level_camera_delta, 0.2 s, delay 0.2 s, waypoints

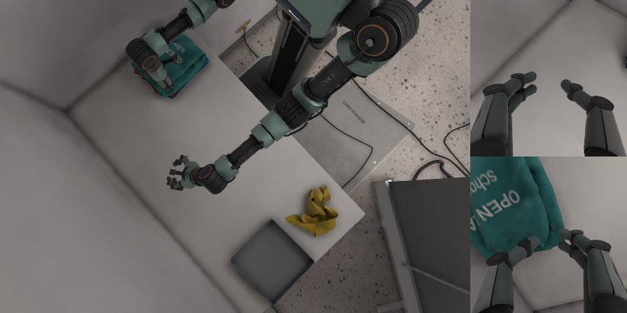R -250 1180 416, 10 99 4, 42 0 -91, 30, tips 0 -24 145, 12 23 146, -12 23 147. L -210 1168 68, -63 77 13, 21 0 98, 38, tips 0 28 146, 12 -27 146, -12 -27 147. Base. Camera 1322, 0 99 10, 100 0 0

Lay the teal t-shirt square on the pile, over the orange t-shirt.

R502510504500499500501t500500500i500501500m500500500 L500499500499500500501t500500500i500500500m500500500 B500501500
